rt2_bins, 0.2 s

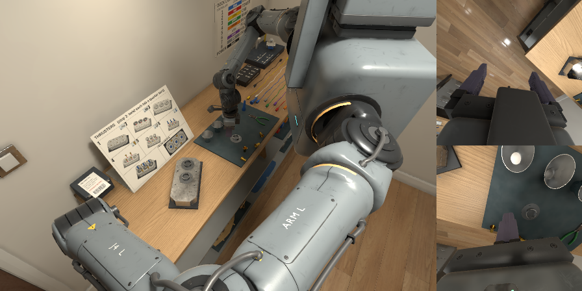R 256 -313 105, 0 0 -100, 0 -100 0, 0. L 481 374 270, 0 0 -100, 0 -100 0, 94. Base. Camera 249 529 951, 5 -67 -74, -100 -7 0

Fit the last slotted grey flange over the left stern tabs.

0 115 107 118 128 128 132 153 128 128 128 128 128 128 0 128 128 128
